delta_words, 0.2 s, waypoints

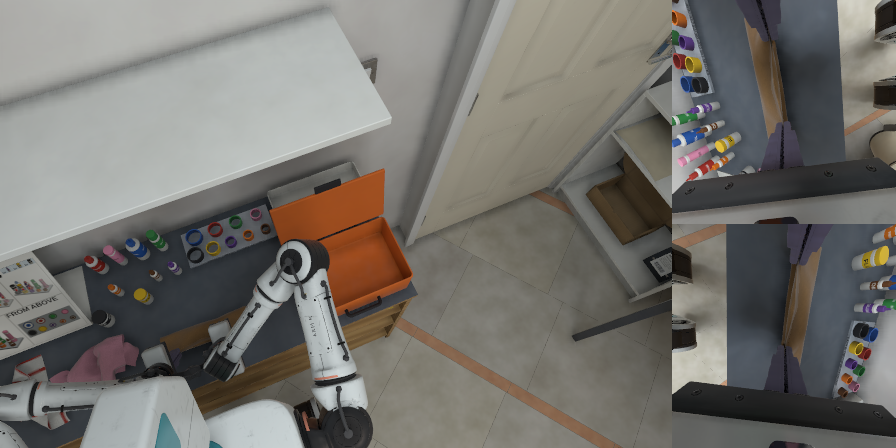R -290 1220 214, -15 90 40, -32 -43 84, 2. L -436 1220 158, -15 90 40, 33 43 -84, 2. Base. Camera 1281, 0 91 40, 100 1 0

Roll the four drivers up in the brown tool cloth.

R right 2 down 9 near 4 tipaway 2 tipleft 1 open 1 L right 2 down 9 near 5 tipaway 1 tipleft 1 open 1 B500500500
